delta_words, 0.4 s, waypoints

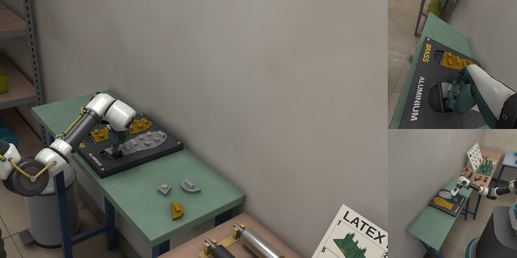R -219 798 1210, -2 100 5, -24 -5 97, 7, tips 18 31 107, 18 60 109, 7 45 62, -10 42 56, -22 42 51. Base. Camera 829, 3 50 86, 100 -7 0

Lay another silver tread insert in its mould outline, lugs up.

R up 1 open 2t500498500i500502500m500500500r500500500l500500500 B500500500
